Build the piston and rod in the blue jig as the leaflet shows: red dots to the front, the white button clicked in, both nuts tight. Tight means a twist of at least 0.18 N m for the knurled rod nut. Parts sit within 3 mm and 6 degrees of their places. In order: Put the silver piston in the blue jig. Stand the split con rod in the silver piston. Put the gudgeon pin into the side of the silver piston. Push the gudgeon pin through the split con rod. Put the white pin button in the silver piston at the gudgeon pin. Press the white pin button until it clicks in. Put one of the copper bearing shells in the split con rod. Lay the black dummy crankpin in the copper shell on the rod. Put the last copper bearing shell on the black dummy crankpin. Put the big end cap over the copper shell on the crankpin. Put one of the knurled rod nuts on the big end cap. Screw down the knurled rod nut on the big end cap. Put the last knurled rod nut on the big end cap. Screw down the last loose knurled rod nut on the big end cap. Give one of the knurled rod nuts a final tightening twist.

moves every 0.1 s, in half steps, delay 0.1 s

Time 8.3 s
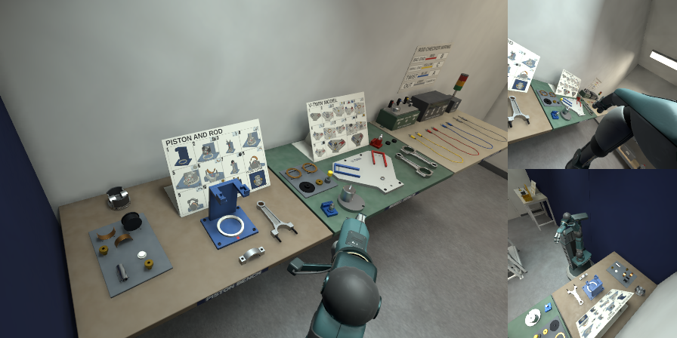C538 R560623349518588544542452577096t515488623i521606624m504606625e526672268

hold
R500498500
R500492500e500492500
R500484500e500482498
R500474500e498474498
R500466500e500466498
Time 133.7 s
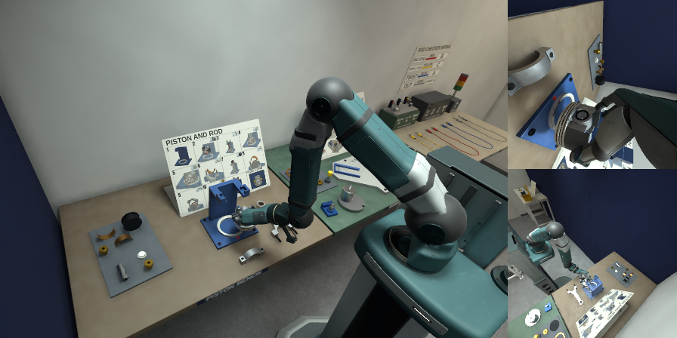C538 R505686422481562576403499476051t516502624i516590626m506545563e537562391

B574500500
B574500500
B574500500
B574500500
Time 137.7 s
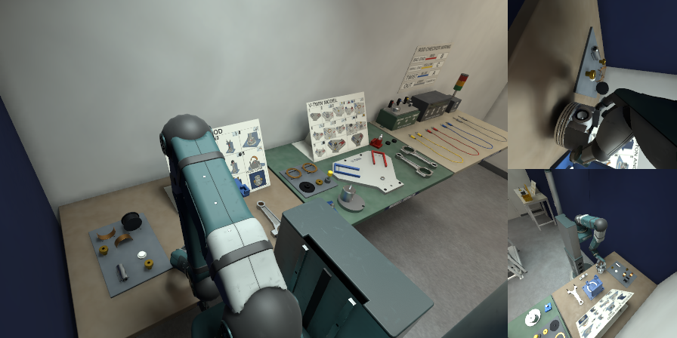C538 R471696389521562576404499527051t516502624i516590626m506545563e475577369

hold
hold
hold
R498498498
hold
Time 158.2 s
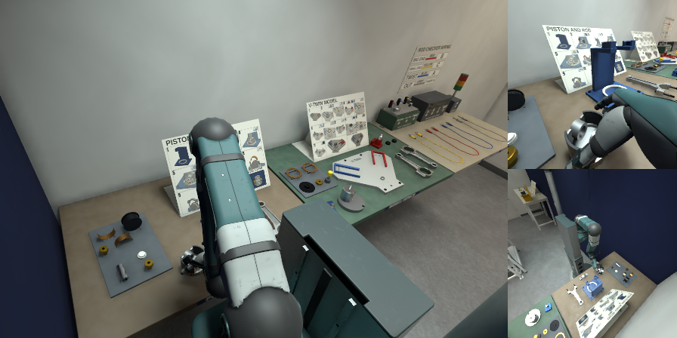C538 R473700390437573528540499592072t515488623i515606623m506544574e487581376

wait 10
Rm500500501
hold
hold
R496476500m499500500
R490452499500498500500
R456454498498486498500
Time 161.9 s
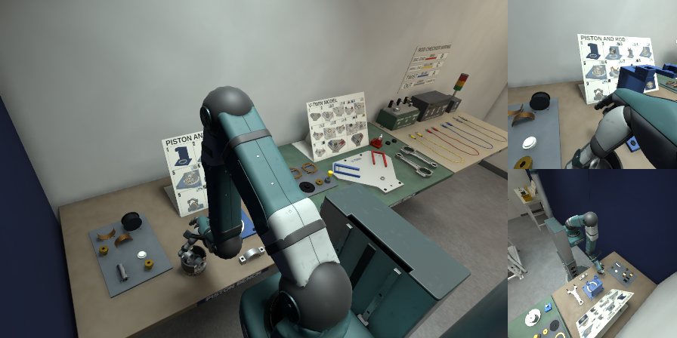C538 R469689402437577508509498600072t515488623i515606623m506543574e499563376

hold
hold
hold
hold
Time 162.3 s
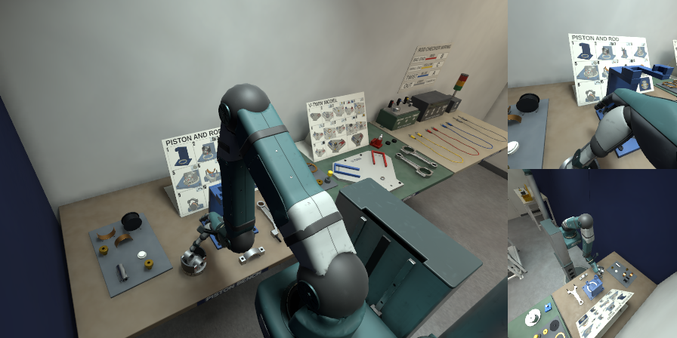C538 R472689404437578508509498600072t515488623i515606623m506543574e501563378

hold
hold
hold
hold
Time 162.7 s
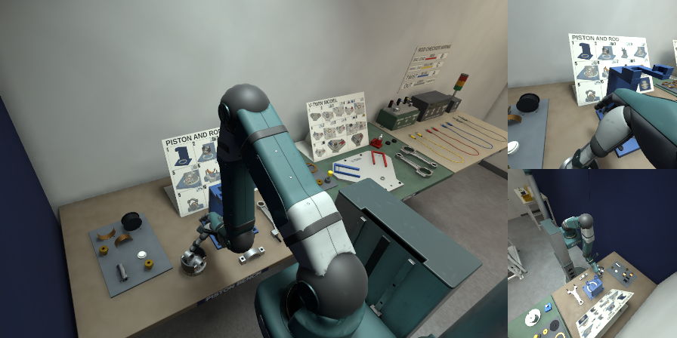C538 R473689404437577508509498600072t515488623i515606623m506543575e501563378

hold
hold
hold
hold
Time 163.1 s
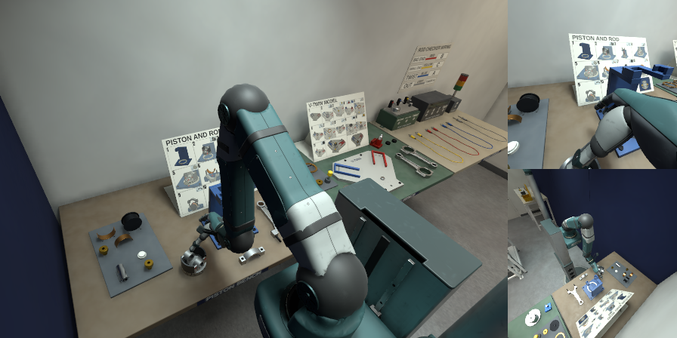C538 R473689404437577508509498600072t515488623i515606623m506543575e501563378

hold
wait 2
R500502500e498502504
Re493504509
Re491502513
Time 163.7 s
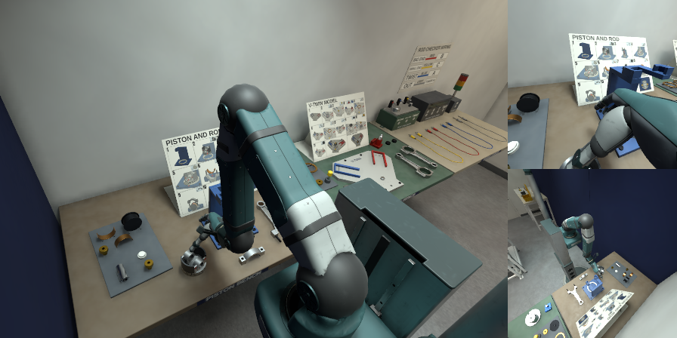C538 R473689404437577508509498600072t515488623i515606623m506543574e501563378

Re491502515
Re491502515
Re491502515
Re491502515
Re491502515
Re491502515
Re491502515
Re491502515
Re491502515
Re491502515
Re491502515
Re491502515
Re491502515
Re491502515
Re491502515
Re491502515
Re491502515
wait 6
R510496475500498500500
R520494449500496498500
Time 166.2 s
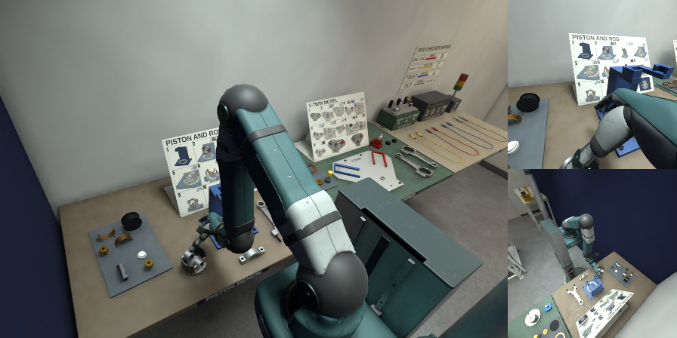C538 R473689402437578507509498600072t515488623i515606623m506543574e501563378

R527492434500494498500
R528496432500494498500
R518518453500496498500
R505536482
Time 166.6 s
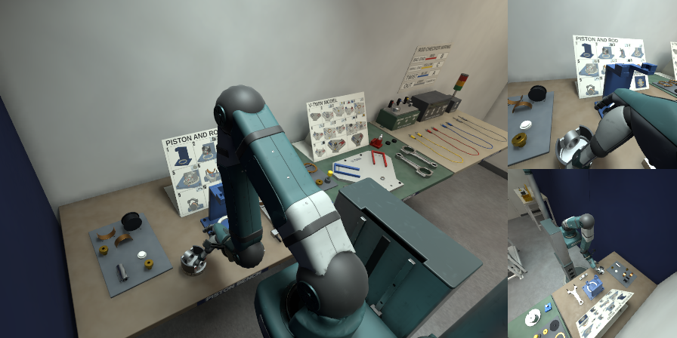C538 R479689390438579505505497600072t515488623i515606623m506543574e498566378

R498530498
R498512500
R500500498500500500500
hold
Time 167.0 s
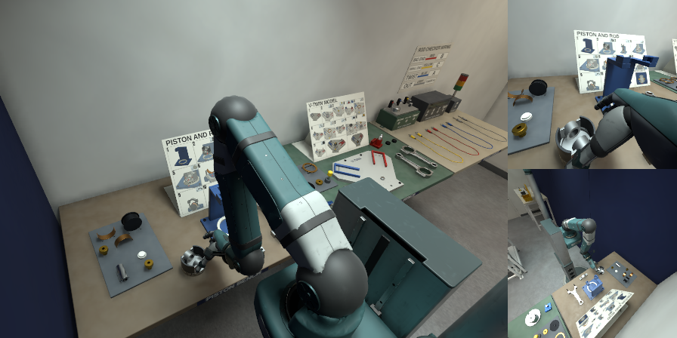C538 R479693389438579505505497600072t515488623i515606623m506543574e497570380

R500500500
hold
hold
hold
hold
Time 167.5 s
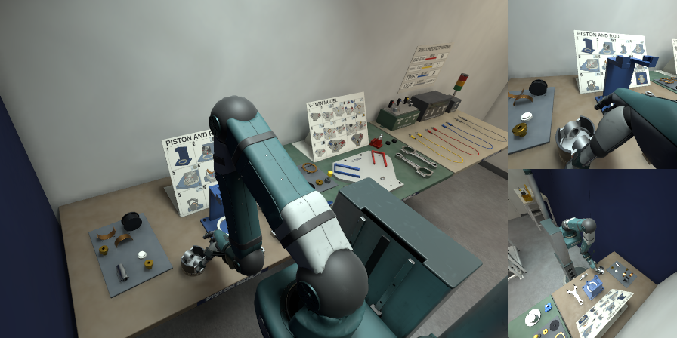C538 R479693389438579505505497600072t515488623i515606623m506543574e497570380

hold
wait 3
R488514501500498502500
R478528502498498504500
R476530502
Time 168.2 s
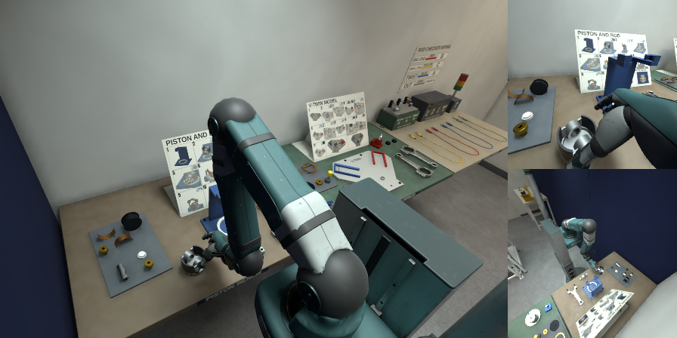C538 R476696390437578504504498600072t515488623i515606623m506543574e495573380

R480524502498498502500
R484520501498498502500
R486516501498500504500
hold
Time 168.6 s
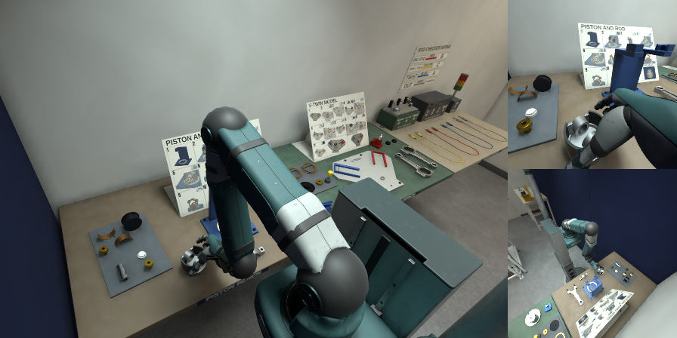C538 R473700390436577502503500600072t515488623i515606623m506543574e492577380

R498502500
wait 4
Rm499500500
Rt500505501i500488502
hold
Rt500507501i500491501m501500500
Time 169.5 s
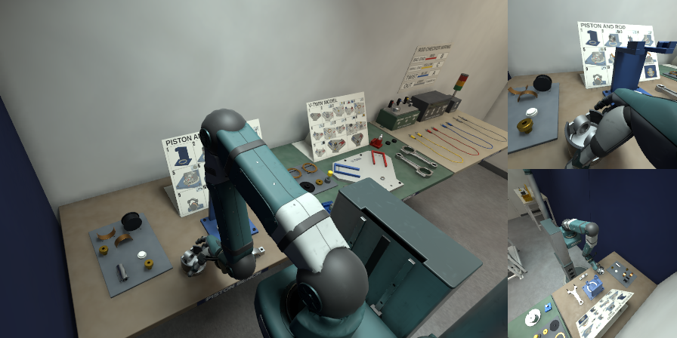C538 R473700390436577502503500600066t515491624i515599625m506543574e492578380

Rt500506500i500493500m501500500
Rt500506500i500494500
Rt500505500i500494500
Rt500506500i500499500
Rt500506500
Rt500508501i500490501
Rt500517501i501479500m500500497
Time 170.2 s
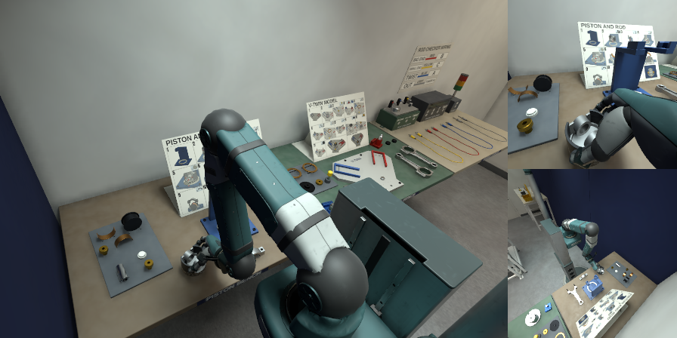C538 R473700390436576502503500600051t515501624i515590625m506543574e492578380

Rt501527499i502469497
Rt501528499m500500497
Rm500500497
Rm500500497
Rm500500497
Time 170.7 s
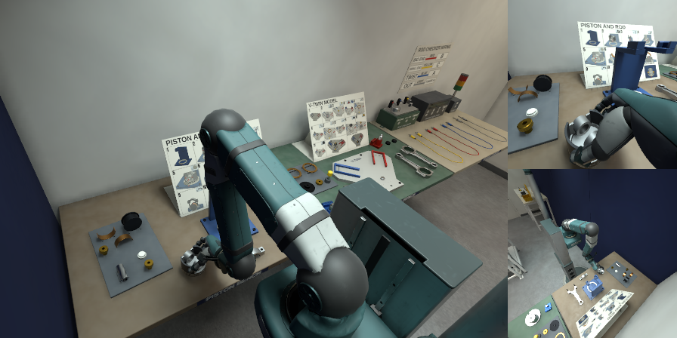C538 R472700390436576502503500600050t515502625i515589625m506544570e492578380

R500496500
R500482500m500500497
R504468506500502500500
R514458521500506500500m500500497
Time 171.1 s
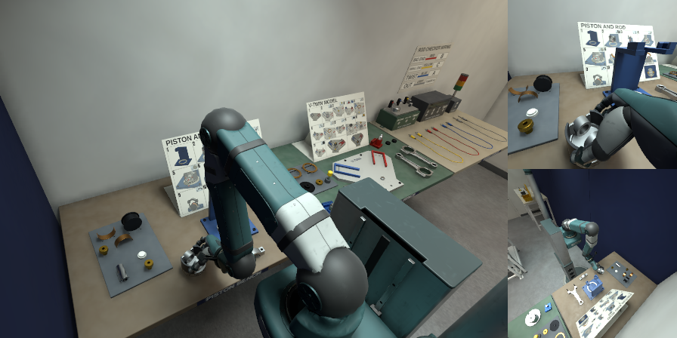C538 R472698390436576502503500600050t515502625i515588625m506544566e493574379

R531458539498514500500
R545470562498522500500
R556482575498526502500m500501499
R558488583498528502500
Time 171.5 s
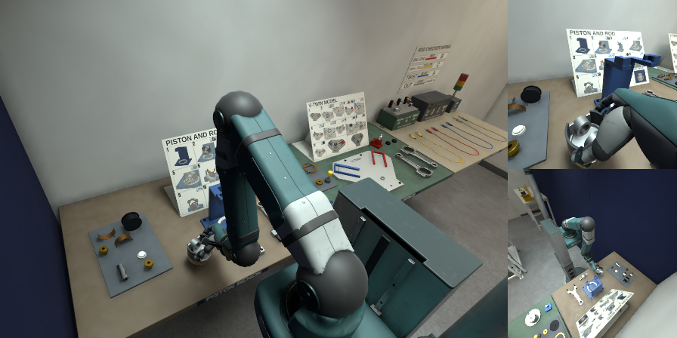C538 R479691400436576509515501599050t514502625i515588625m506544564e504566382

R558490583500526502500
R557494585502524502500
R556498581502522500500
R550500572502518500500
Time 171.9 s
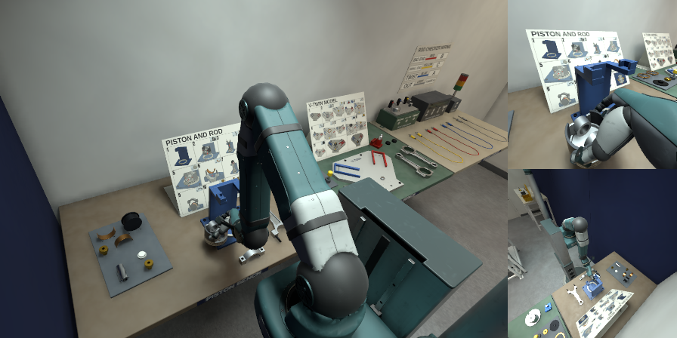C538 R491690418437575520533502594050t514502625i515588625m506545563e515564386

R543500560502514498500
R534500547502510496500
R526500532
R515500515
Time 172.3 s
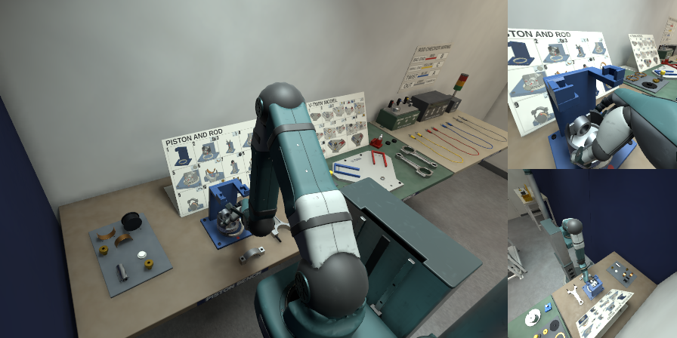C538 R499690430440576526541501591050t514502625i515588625m506545563e521564388

hold
hold
R502498500
R502502500
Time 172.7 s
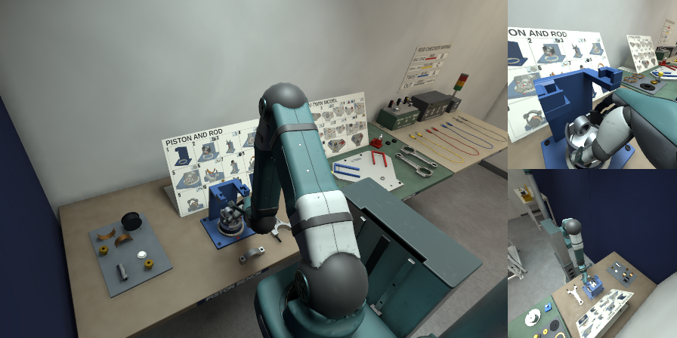C538 R500690431441576527542500591050t514502625i515588625m506545563e522564389

R502514500502502502500
R502522500
R502524500
R502520500
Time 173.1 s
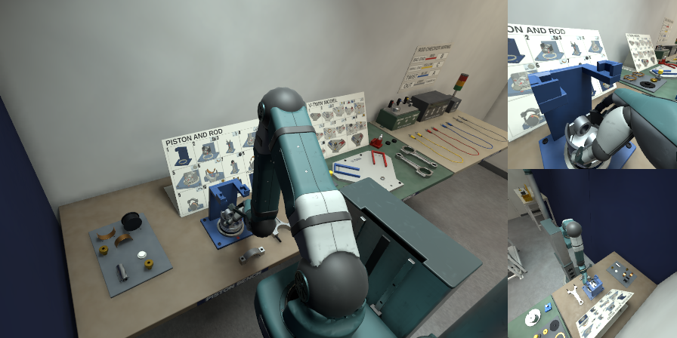C538 R500695431440575528542500591050t514502625i515588625m506545563e521569391

R502516500
R500512500t503528498m500501499
hold
hold
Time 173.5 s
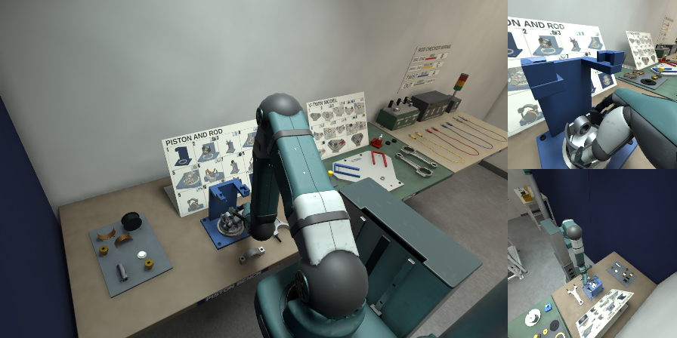C538 R500697431440575528542500591051t515501624i515589625m506546562e521572392

R500502498t502524499i502476498
Rt501510500i501490500
Rt500499500i500501500
R500500500t500497500i500503500
Rt500496500i500504500
Rt500489499i500515499m500500503
Rt500490499m500498508
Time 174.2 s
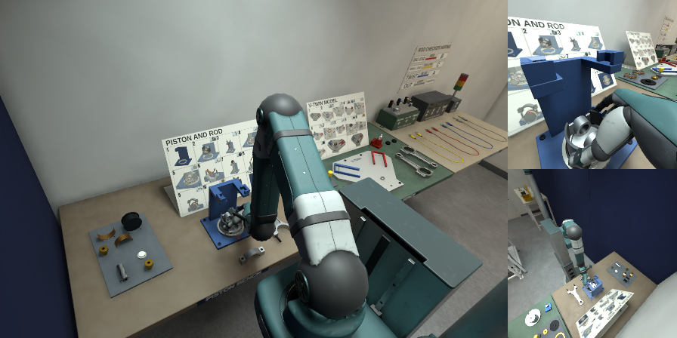C538 R500697431441575528542500591062t515494624i515597625m506545563e521572392

Rm500496509
Rm500500508
Rm500502508
Rm500501507
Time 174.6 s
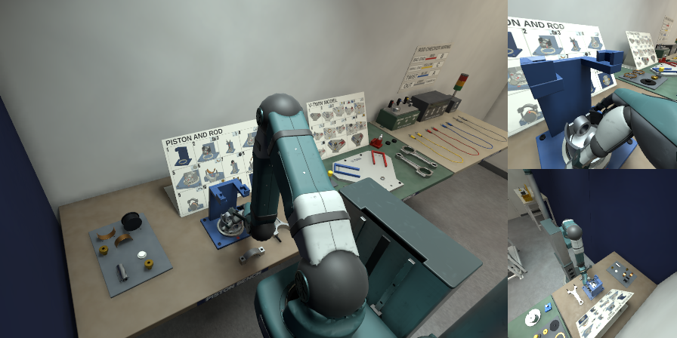C538 R500697431441575528542500591071t515488623i515604624m506544574e521572392

R506492496m500501506
R515480491500502498500
R523468488500502496500m500500499
R527462486500502494500m500499496
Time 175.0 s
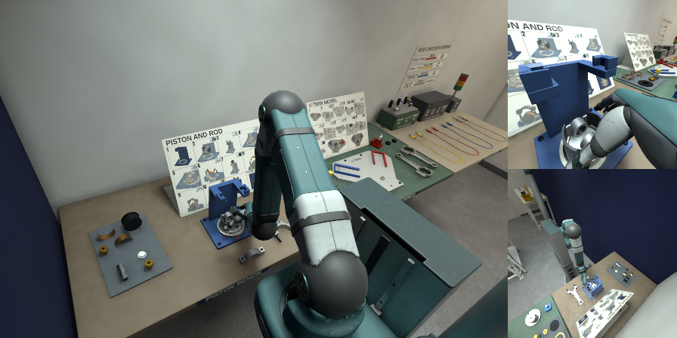C538 R503693430442576529543499590071t515488623i515604624m506544579e523568391

R521472490m500499495
R508488495
hold
R500500500
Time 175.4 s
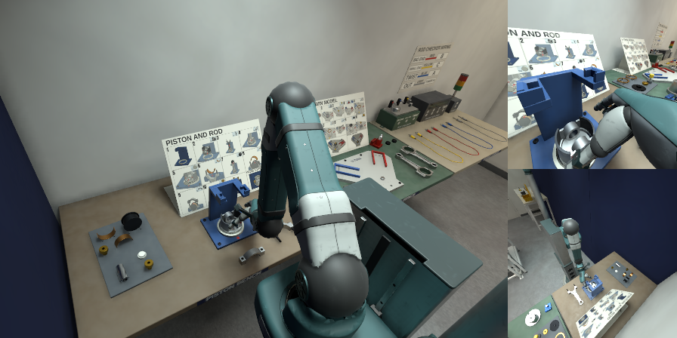C538 R506690428443577529544498590071t515488623i515604624m506543574e525564389

R500500498t500503501i500496501
R494494479500500502500t500511501i500487501
R485486457500498506500t499511501
R473472440497496508500t499512500i500492499
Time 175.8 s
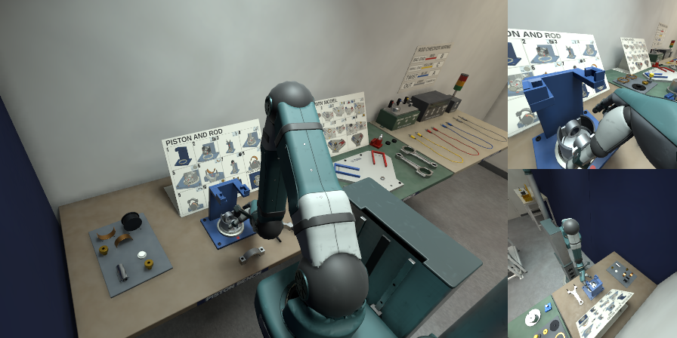C538 R505688424442576529543499590055t515497625i515591626m506543574e523563388

R463460433495492508500t500511500i500491499
R457440458494492506500t500512500i500490500
R454422496492492503500t500505500i500495500
R458414529492494499500t500504500i500497500
